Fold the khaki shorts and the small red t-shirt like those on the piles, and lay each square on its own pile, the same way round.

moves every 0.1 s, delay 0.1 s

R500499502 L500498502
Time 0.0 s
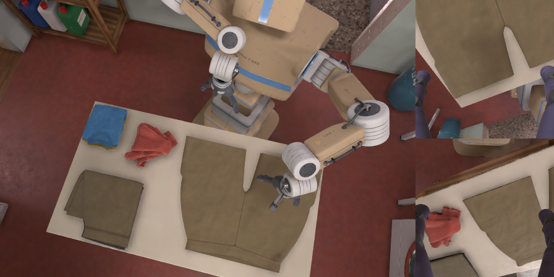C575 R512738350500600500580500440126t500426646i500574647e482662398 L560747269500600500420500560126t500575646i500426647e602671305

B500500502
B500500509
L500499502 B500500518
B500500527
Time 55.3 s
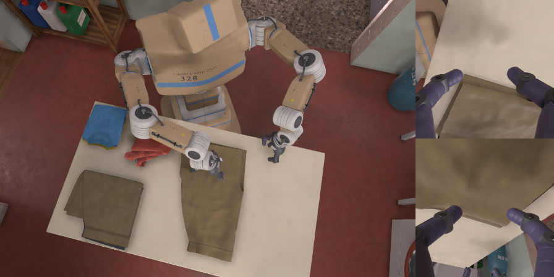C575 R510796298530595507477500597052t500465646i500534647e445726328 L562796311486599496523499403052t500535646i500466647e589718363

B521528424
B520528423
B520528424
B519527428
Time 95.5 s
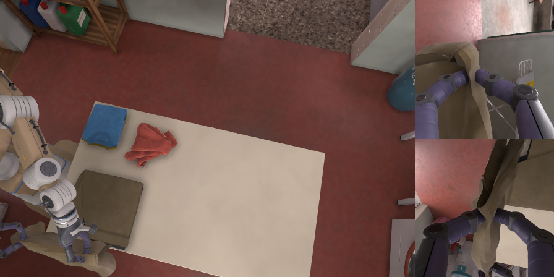C575 R354737230526594477524517595003t500496644i500516644e295656214 L404735217509562422485424437001t500496643i500478645e364690321

hold
hold
hold
hold
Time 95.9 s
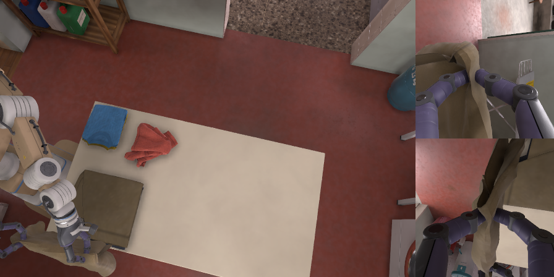C575 R354737230526594477524517595003t500496644i500516644e295656214 L404735217509562422485424437001t500496643i500478645e364690321

hold
hold
hold
hold
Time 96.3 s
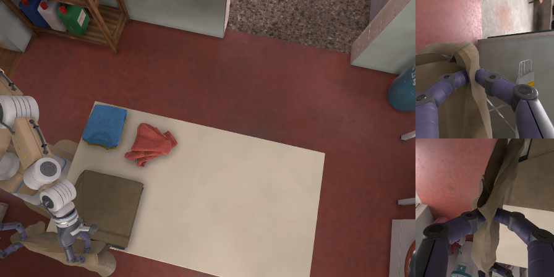C575 R354737230526594477524517595003t500496644i500516644e295656214 L404735217509562422485424437001t500496643i500478645e364690321

hold
hold
hold
hold
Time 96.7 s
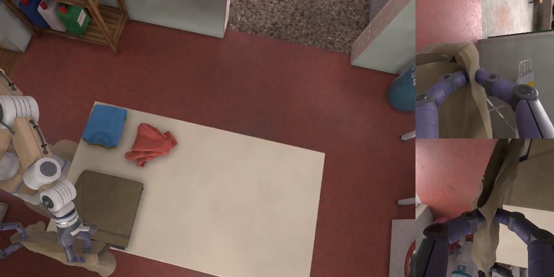C575 R354737230526594477524517595003t500496644i500516644e295656214 L404735217509562422485424437001t500496643i500478645e364690321

hold
hold
hold
hold
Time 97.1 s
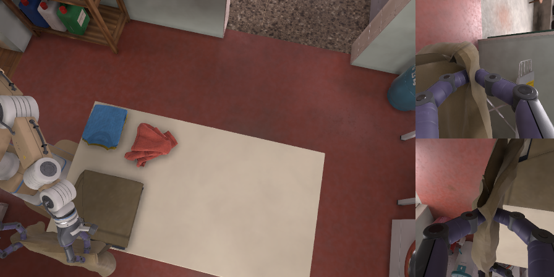C575 R354737230526594477524517595003t500496644i500516644e295656214 L404735217509562422485424437001t500496643i500478645e364690321

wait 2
R499498502e505504499
Re508509496
R499499502e509512494 L499499502
R499502501e507508497 L499502502
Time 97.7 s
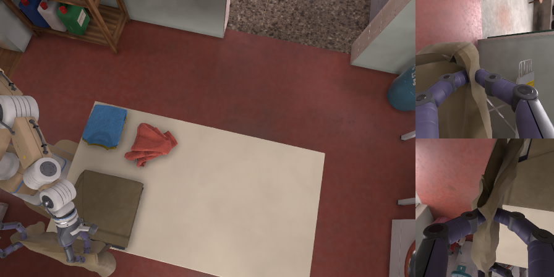C575 R354737230526594477524517596003t500496644i500516644e296657213 L404735217509562422485424437001t500496643i500478645e364690321

R499506502e505504501 L498506503
R499510504e508507501 L499511504
R500513504e511511500 L499514505499501499500
R501514504499500501500 L499515506
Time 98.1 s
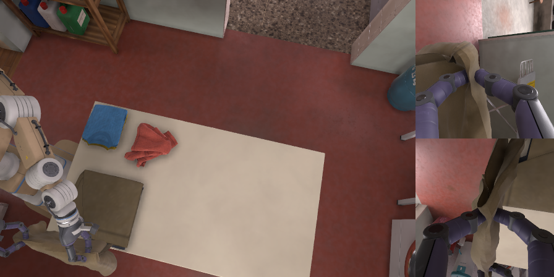C575 R355741231526594477524517595003t500496644i500516644e299661212 L404739218509562422484424437001t500496643i500478645e366692322

R500514505 L500515507
R500513506500500500500 L500514507500500500500
R500513507 L499513507501500500500
R500512507 L500512507
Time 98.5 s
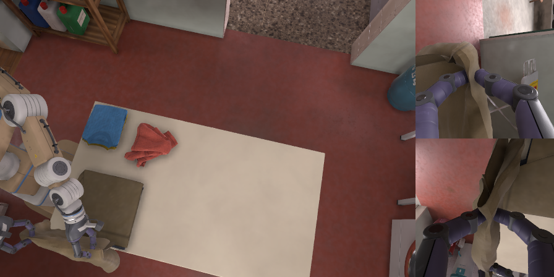C575 R355747232525594476524518595003t500496644i500516644e303665213 L405746220508562422484424438001t500496643i500478645e368694324

R500512508 L500512508501501500500
R500512508501500499500 L500513509
R500512509 L500512510501501500500
R500511509 L500511510
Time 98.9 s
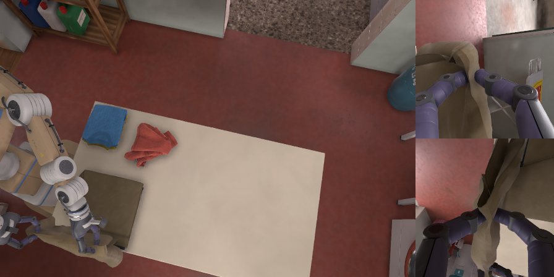C575 R356753235526594477524517596003t500496644i500516644e307668215 L406752223507563423483425437001t500496643i500478645e370697326

R501511510 L501511510501500500500
R501511510 L501511510
R501511511501500500500 L501512511501501500500
R501511512 L501511512501501500500
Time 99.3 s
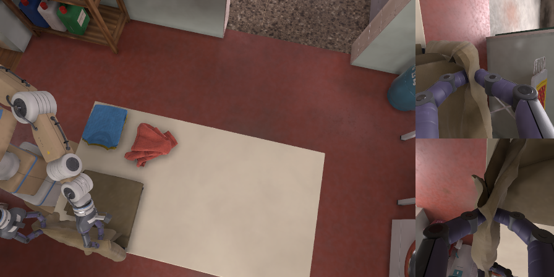C575 R357758239526594477524517596003t500496644i500516644e309670217 L406757226507564424483425436001t500496643i500478645e372698328

R501511512 L501511512501501501500
R501510512 L502510513
R501510512 L502510513501500500500
R501510513 L501510514502501500500
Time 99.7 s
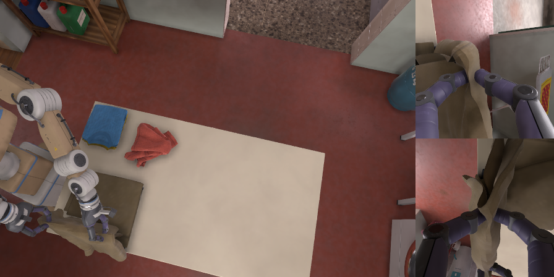C575 R358764244526594478524516596003t500496644i500516644e314675222 L408763232506565425483426435001t500496643i500478645e374700333

R501510514501500500500 L502510514
R502509514 L502509514
R502509514 L502509515501500500500
R502509515 L502508516
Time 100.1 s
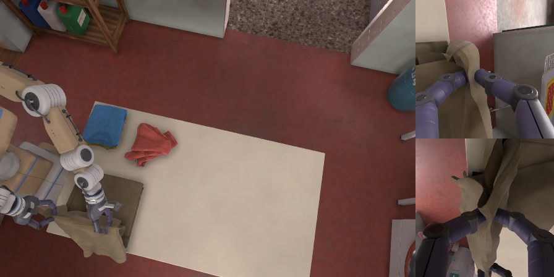C575 R360769250526594478524516596003t500496644i500516644e316678226 L409768237505567426483427434001t500496643i500478645e376701336

R501509517501500499500 L502508517501501500500
R502509517 L502508517501501500500
R502508516 L503507516502501500500
R502506515 L502506514
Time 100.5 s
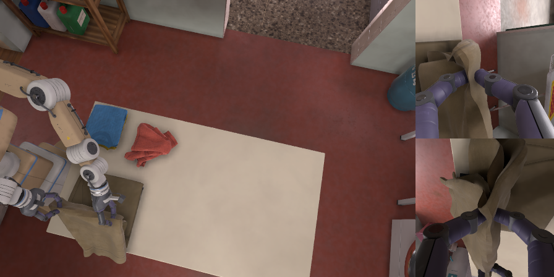C575 R362774257526594479524515596003t500496644i500516644e319683233 L411772245504568427482428433001t500496643i500478645e379702341

R501504511 L501504511
R499502506 L500501506
L499499502
hold
